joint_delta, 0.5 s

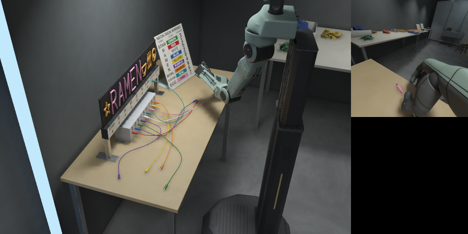R joints 57 23 69 -47 -89 129, 252 -581 910, 0 -48 -88, -100 -6 3, 14, tips 22 33 129, 23 80 130, 8 52 89, -14 48 80. Torso joints 774. Base. Camera 230 1709 2305, 11 -80 -59, -99 -14 0

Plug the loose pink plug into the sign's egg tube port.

R525537388494539563500t500500500i500500501m500500500r500500500 B500500500
